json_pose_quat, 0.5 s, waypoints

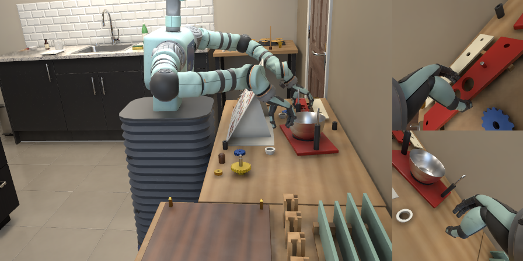R 449 -370 146, 0 0 -100, 98 19 0, 32, tips 12 17 104, 20 62 106, 5 61 106. L 589 179 28, 0 0 -100, -100 4 0, 53, tips 13 -7 104, 20 -72 105, 5 -73 105. Base. Camera 353 -1566 605, -15 92 -36, 99 13 -7
{"right": {"position": [0.449, -0.370, 0.146], "rotation": [0.000, -0.635, -0.773, 0.000], "gripper": 0.032, "thumb": [0.012, 0.017, 0.104], "index": [0.020, 0.062, 0.106], "middle": [0.005, 0.061, 0.106]}, "left": {"position": [0.589, 0.179, 0.028], "rotation": [0.001, 0.694, -0.720, 0.001], "gripper": 0.053, "thumb": [0.013, -0.007, 0.104], "index": [0.020, -0.072, 0.105], "middle": [0.005, -0.073, 0.105]}, "base": [0.000, 0.000, 0.000]}

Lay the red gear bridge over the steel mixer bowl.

{"right": {"position": [0.448, -0.370, 0.146], "thumb": [0.013, 0.017, 0.105], "index": [0.020, 0.061, 0.106]}, "left": {"position": [0.590, 0.179, 0.026], "rotation": [0.000, 0.694, -0.720, 0.002], "gripper": 0.035, "thumb": [0.013, -0.018, 0.104], "index": [0.019, -0.066, 0.105], "middle": [0.005, -0.068, 0.104]}}
